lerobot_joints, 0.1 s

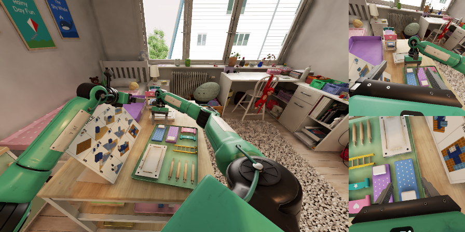R joints 69 47 -59 54 -84 109 -117, 647 -442 78, -29 41 -87, 82 57 0, 79. L joints 76 -10 -54 70 -119 57 0, 656 -297 321, 33 -82 -47, -93 -37 0, 110. Torso joints 510. Base. Head -45 34. Camera 108 -55 582, 59 -59 -55, -71 -71 0
{"right_j1.pos": 68.6, "right_j2.pos": 46.9, "right_j3.pos": -58.5, "right_j4.pos": 54.1, "right_j5.pos": -84.0, "right_j6.pos": 109.0, "right_j7.pos": -117.0, "right_grip.pos": 72, "left_j1.pos": 75.7, "left_j2.pos": -9.9, "left_j3.pos": -54.5, "left_j4.pos": 70.3, "left_j5.pos": -119.1, "left_j6.pos": 56.9, "left_j7.pos": -0.2, "left_grip.pos": 100, "t1.pos": 509.6, "forward.pos": 0.0, "left.pos": 0.0, "turn_left.pos": 0.0, "pan.pos": -45.0, "tilt.pos": 33.9}

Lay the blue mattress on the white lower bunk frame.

{"right_j1.pos": 68.3, "right_j2.pos": 47.0, "right_j3.pos": -58.5, "right_j4.pos": 54.3, "right_j5.pos": -83.9, "right_j6.pos": 108.8, "right_j7.pos": -117.0, "right_grip.pos": 72, "left_j1.pos": 75.7, "left_j2.pos": -9.9, "left_j3.pos": -54.5, "left_j4.pos": 70.3, "left_j5.pos": -119.1, "left_j6.pos": 56.9, "left_j7.pos": -0.2, "left_grip.pos": 100, "t1.pos": 509.5, "forward.pos": 0.0, "left.pos": 0.0, "turn_left.pos": 0.0, "pan.pos": -44.9, "tilt.pos": 33.9}
